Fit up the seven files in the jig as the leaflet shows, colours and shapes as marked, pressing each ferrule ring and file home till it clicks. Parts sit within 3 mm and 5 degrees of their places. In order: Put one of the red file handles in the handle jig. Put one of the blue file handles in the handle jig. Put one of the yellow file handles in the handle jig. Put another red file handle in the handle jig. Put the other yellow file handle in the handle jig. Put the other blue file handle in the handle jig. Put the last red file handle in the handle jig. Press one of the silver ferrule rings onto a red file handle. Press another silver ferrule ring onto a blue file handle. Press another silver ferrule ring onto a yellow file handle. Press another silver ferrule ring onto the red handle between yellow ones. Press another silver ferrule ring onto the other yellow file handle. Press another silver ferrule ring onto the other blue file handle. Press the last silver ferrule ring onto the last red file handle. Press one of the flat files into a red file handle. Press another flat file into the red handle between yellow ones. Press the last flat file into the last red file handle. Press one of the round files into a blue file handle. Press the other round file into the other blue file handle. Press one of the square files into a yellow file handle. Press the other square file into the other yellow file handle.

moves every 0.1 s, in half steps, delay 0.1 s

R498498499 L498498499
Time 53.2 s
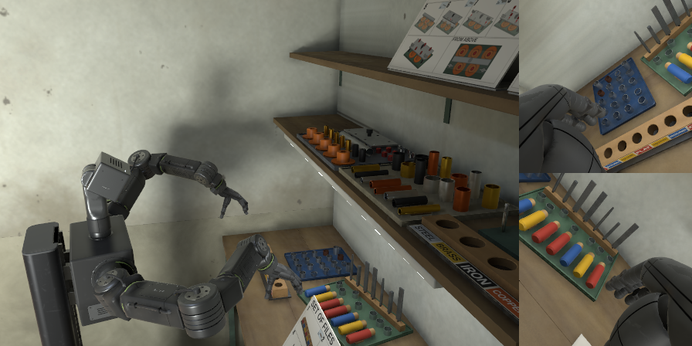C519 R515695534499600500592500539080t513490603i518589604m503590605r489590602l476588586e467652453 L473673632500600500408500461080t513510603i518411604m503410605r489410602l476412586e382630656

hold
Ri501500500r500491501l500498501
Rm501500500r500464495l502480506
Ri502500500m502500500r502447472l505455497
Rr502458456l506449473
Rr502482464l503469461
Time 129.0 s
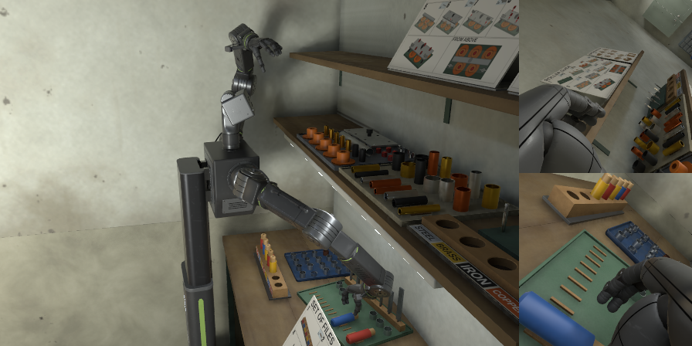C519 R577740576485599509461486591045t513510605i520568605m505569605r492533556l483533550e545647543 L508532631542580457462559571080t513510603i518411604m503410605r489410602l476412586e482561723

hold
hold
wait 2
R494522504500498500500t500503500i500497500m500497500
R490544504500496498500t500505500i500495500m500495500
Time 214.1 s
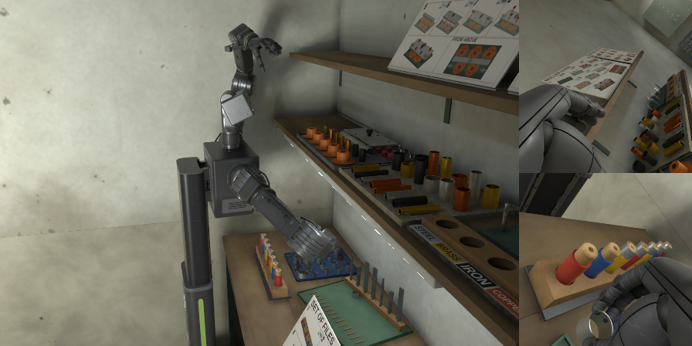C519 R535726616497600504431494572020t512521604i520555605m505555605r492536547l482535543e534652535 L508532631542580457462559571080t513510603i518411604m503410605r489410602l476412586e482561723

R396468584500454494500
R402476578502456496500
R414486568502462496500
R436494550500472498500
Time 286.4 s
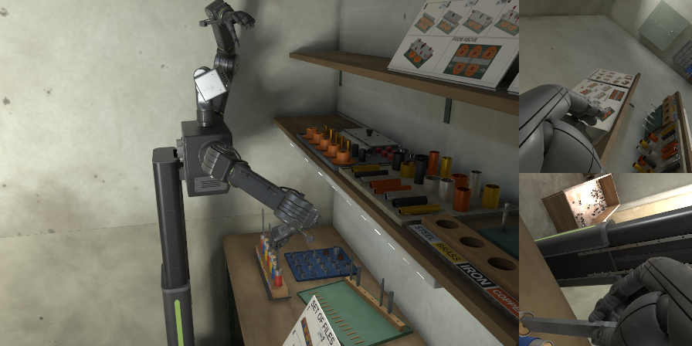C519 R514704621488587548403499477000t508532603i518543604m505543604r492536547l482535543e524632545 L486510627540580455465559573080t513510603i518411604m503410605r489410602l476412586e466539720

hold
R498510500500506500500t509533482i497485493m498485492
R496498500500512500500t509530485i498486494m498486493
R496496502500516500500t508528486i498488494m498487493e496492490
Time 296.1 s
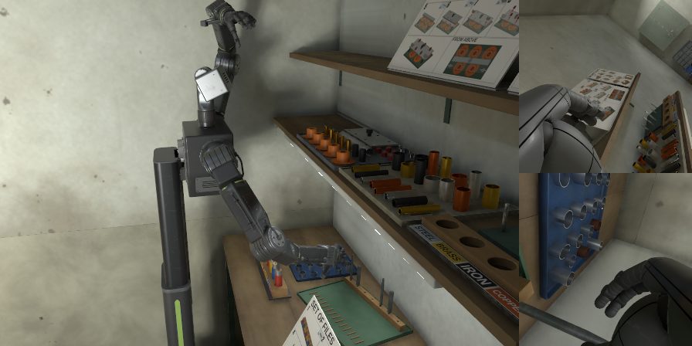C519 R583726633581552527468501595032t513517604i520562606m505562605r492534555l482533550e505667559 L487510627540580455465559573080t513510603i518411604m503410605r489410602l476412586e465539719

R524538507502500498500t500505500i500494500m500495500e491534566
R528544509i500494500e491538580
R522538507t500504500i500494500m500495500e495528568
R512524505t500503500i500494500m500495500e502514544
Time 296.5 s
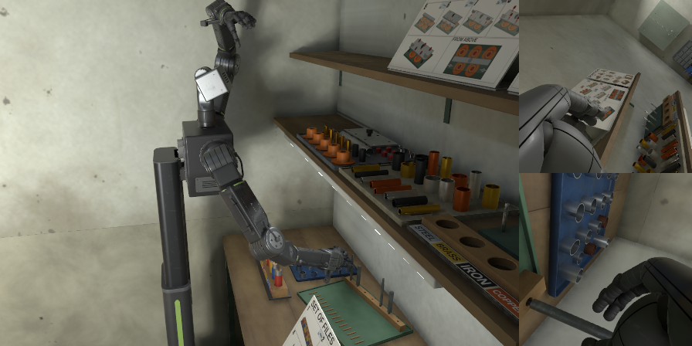C519 R586730634582551527468501595024t513521604i520557606m505558605r492534555l482533550e504671567 L487510627540580455465559573080t513510603i518411604m503410605r489410602l476412586e465539719

Rt500503500i500494500m500495500e503506524
R500504502t500504500i500494500m500495500
Ri500494500m500495500
Rt499504500i500494499m500495500
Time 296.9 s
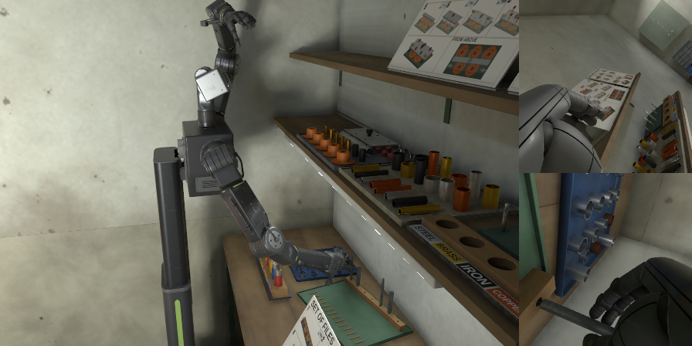C519 R588734635582551527468501595012t513525604i520549606m505551605r492534555l482533550e504673572 L487510627540580455465559573080t513510603i518411604m503410605r489410602l476412586e465539719

Rt499504500i500494499m500495500
Rt499500500i500498500m500495500
Rt500499500m500495500
Rt501507498i499497499m500499499
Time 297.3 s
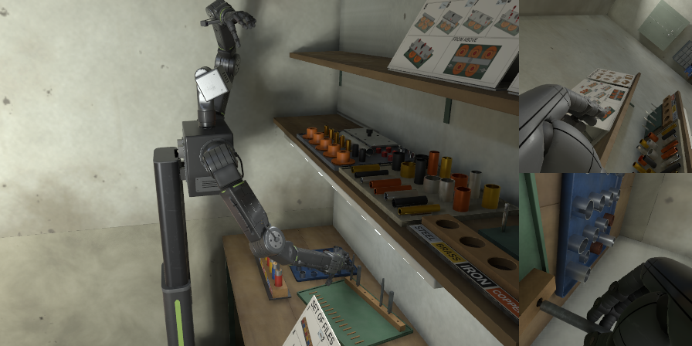C519 R588734635582551527468501595007t512525605i521545606m505545606r492534555l482533550e504673572 L487510627540580455465559573080t513510603i518411604m503410605r489410602l476412586e465539720

Rt501514496i498494498m499498498r500500498l500500498
R498498498t502519494i498493497m499496497l501500498
Rt501516495i498492497m499494497r500500497
Ri498490496m500493496l501500498
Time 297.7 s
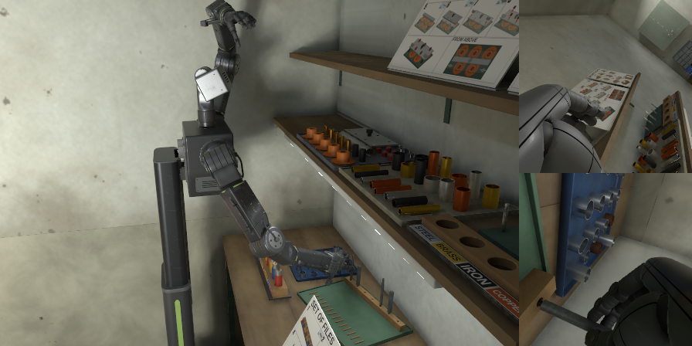C519 R588734635582551527468501595004t513528604i520545606m505546605r492534554l482533548e504673572 L487510627540580455465559573080t513510603i518411604m503410605r489410602l476412586e465539720

Rr500500498
Rr500500498l500500498
hold
Ri497491496r500500498l500500498
R498490498
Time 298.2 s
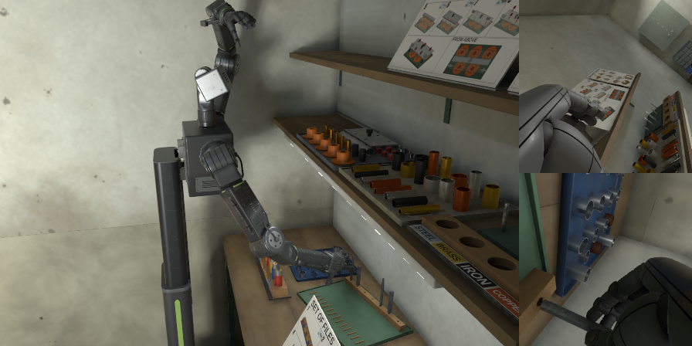C519 R588734635582551527468501595004t513528604i521545606m506545605r492534551l482533546e504673572 L487510627540580455465559573080t513510603i518411604m503410605r489410602l476412586e465539720

R498478498r500500498l500501498
R492460502498496500500
R483444513496492500500
R465440528492482500500r500501499l500501499
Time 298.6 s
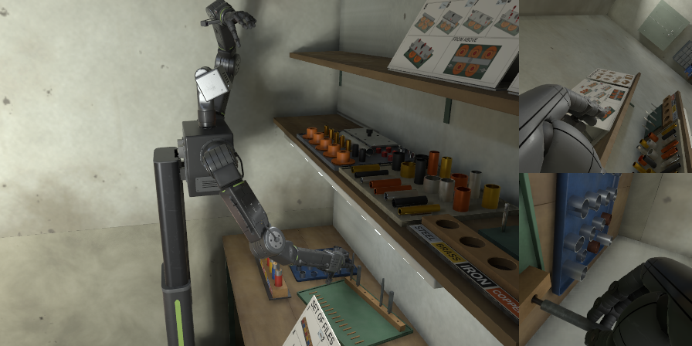C519 R588731635582551527468501595004t513528604i521545606m506545605r492534549l482534544e504672570 L487510627540580455465559573080t513510603i518411604m503410605r489410602l476412586e465539720

R446448546488472499500
R431460561484462499500e541456466
R423468567482458499500
R417470572482456501500r499501499
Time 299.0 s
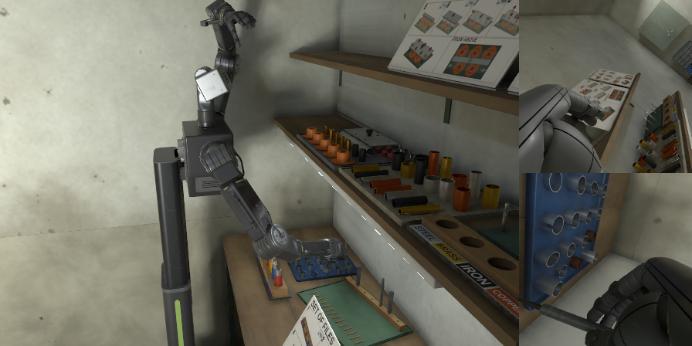C519 R581723641578552534456507589004t513528604i521545605m506545605r492534548l482535543e508666561 L487510626540580455465559573080t513510603i518411604m503410605r489410602l476412586e465539720

R411472574482458501500
R403468574484460503500
R395462573488466503500
R389458571494474504500
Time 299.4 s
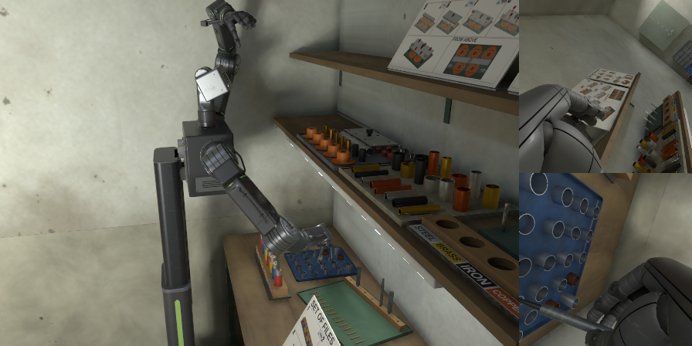C519 R567718653568557546436515576004t513528604i521545605m506546605r491535547l482535543e515660560 L487510627540580455465559573080t513510603i518411604m503410605r489410602l476412586e465539719

R385456567498480504500
R383454563502488506500
R382452559504492506500
R380450555506498506500
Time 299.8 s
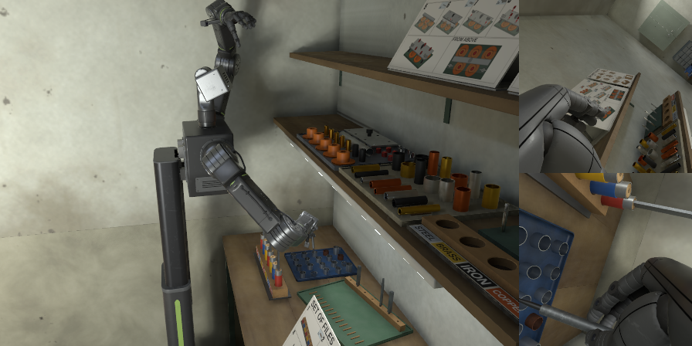C519 R548712665561559553427516566004t513528604i520545605m506546605r491535547l482535543e516659561 L487510627540580455465559573080t513510603i518411604m503410605r489410602l476412586e465539719

R380450551508500506500
R378452549510504508500
R378456547512506507500
R378464547514506507500
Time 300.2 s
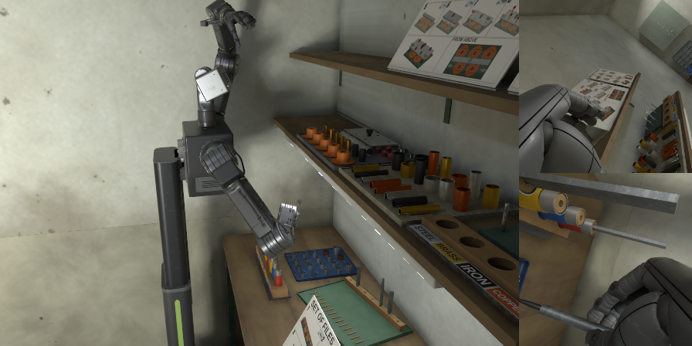C519 R531705673558560555426511566004t513528604i520545605m506546605r491535547l482535543e509666563 L487510627540580455465559573080t513510603i518411604m503410605r489410602l476412586e465539719

R378476547514506507500
R390500543512504507500
R413526534508504506500
R445538520
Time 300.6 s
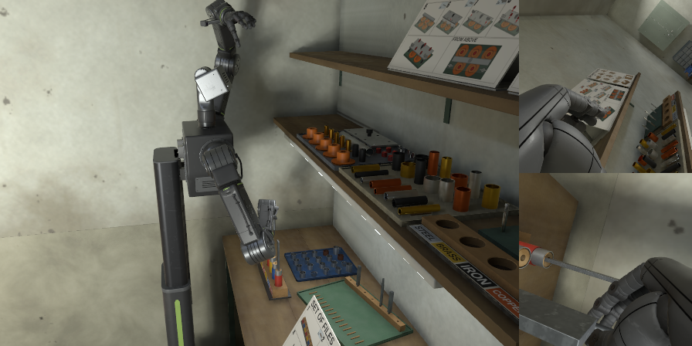C519 R509700682557558558428502569004t512528604i520545605m506546605r491535547l482535543e495676568 L487510627540580455465559573080t513510603i518411604m503410605r489410602l476412586e465539719

R470530509502500502500
hold
hold
hold
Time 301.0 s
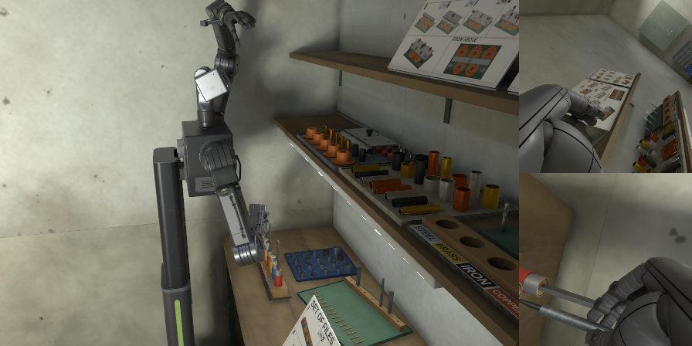C519 R502705685557558559429499570004t512528604i520545605m506546605r491535547l482535543e488679570 L487510627540580455465559573080t513510603i518411604m503410605r489410602l476412586e466539720

hold
R496502504
R494504506
R494508506
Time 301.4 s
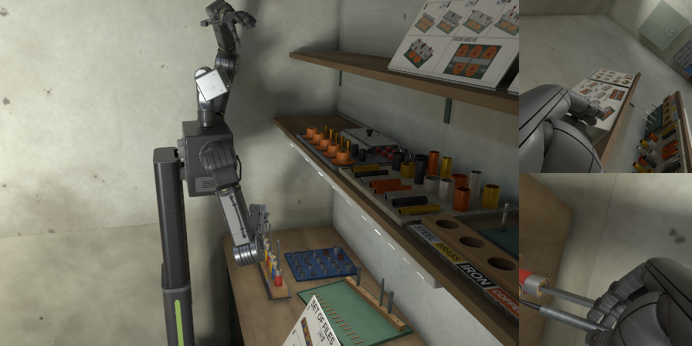C519 R502705685557558559429499570004t512528604i520545605m506546605r491535547l482535543e488679570 L487510627540580455465559573080t513510603i518411604m503410605r489410602l476412586e465539719

R496508502
R498508500
R498508500
R498510500
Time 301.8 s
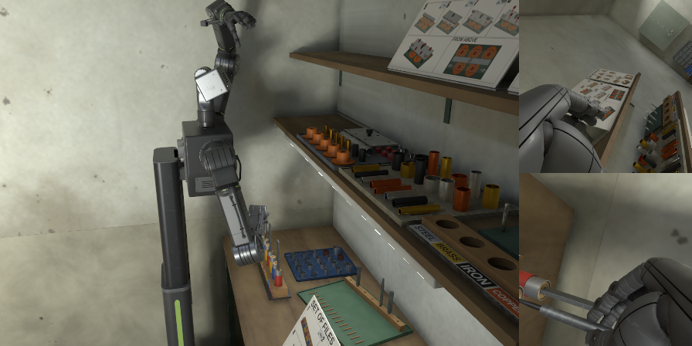C519 R502706686557558559428499570004t512528604i520545605m506546605r491535547l482535543e488679571 L487510627540580455465559573080t513510603i518411604m503410605r489410602l476412586e465539720

R498510500
R496508498
hold
hold
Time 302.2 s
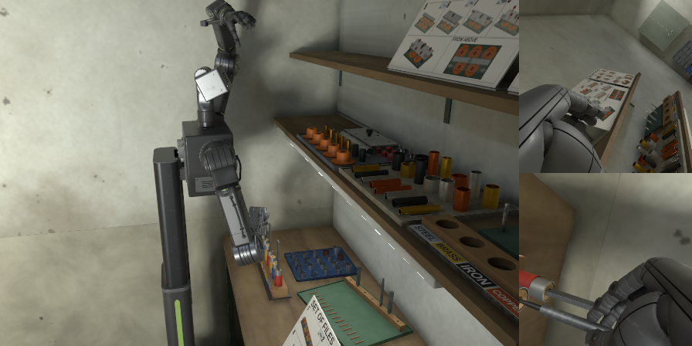C519 R502708686557558559429499570004t512528604i520545605m506546605r491535547l482535543e488679571 L487510627540580455465559573080t513510603i518411604m503410605r489410602l476412586e465539719

hold
hold
R498506498502500498500t502523491i496487495m499490495r500501500
R498516496504500498500t504530485i495484492m498486492
R496524494506500498500t504530485i496483492
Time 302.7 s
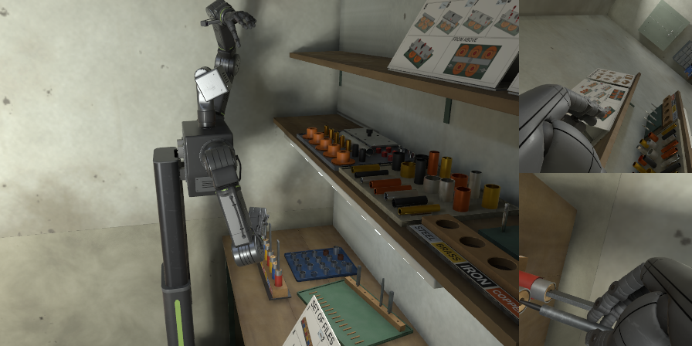C519 R501708685557558559428499570004t512528604i520545605m506545605r491535547l482535543e488679571 L487510627540580455465559573080t513510603i518411604m503410605r489410602l476412586e466539720

R496526494506500498500t504531484i496482491m498485491
R496522496t504531485i495484492
R498518498502500498500m497484491
R498514500
